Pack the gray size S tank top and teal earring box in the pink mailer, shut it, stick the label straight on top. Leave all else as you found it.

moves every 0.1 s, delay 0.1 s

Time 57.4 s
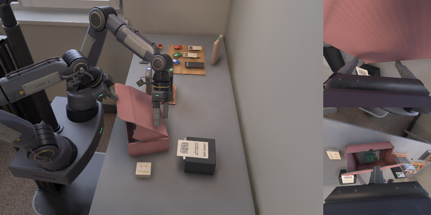C544 R459671434542586529471482594000e372623370 L503697430500587450528548583110e443623504

R501532502502500491500 L495503499501501501500
R505532503501500494500 L495503499502501501500
R508529503 L495504499502500501500
R510525503500500501500 L496505499502500501500
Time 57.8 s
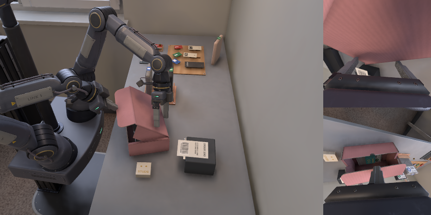C544 R459683434552579532469483594000e367625368 L503698430500588453530545584109e443623503

R512521504499499505500 L496505499503501501500
R512517504498499509500 L496506499504501500500
R512512504498500512500 L496506499505501500500
R511508503498500513500 L496507499505501500500
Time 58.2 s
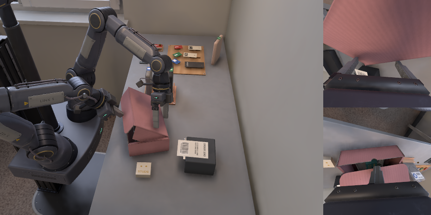C544 R463693435546583530469483594000e376621372 L502698430501590456532542585109e443623502

R508505503498500512500 L496507499506500499500
R505506502498500511500 L496507499507500499500
R502505500498500509500 L496507499506501500500
R500504499498500507500 L497507499505500500500
